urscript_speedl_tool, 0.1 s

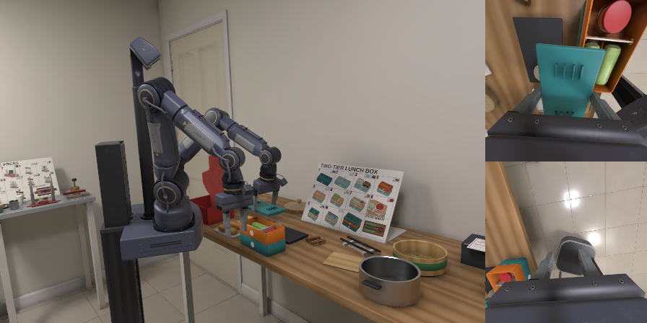R -40 377 1008, 0 100 0, -82 0 -57, 48. L 68 417 1376, -14 97 20, -82 0 -57, 96. Base. Camera 559, -1 16 99, 100 5 0

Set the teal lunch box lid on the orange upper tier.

speedl(in_tool([0.000, 0.000, 0.000, 0.00, 0.00, 0.00]), a=5) # right
rq_move(143) # right
speedl(in_tool([0.062, 0.056, 0.005, 0.00, 0.00, 0.00]), a=5) # left
rq_move(40) # left
set_base([0.000, 0.000, 0.00])
